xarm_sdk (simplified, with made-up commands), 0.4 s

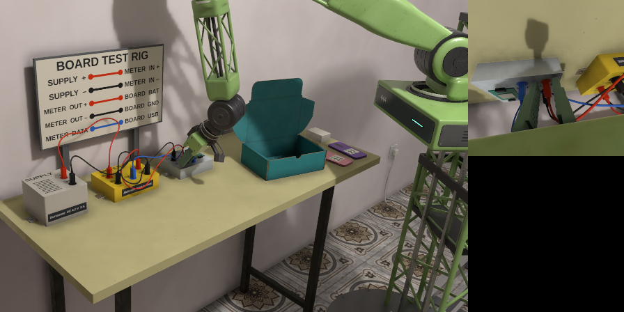R 748 -156 842, 45 -35 -82, 62 78 1, 23. Base. Camera 879 1272 1502, -18 -90 -40, -98 16 8
arm.set_servo_cartesian([748.3, -156.4, 842.4, 179.6, 34.5, 141.1])
arm.set_gripper_position(192)
base.move(0.0, 0.0, 0.0)

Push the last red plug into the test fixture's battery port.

arm.set_servo_cartesian([733.0, -143.6, 873.0, 179.6, 34.5, 141.2])
base.move(0.1, 0.1, 0.0)
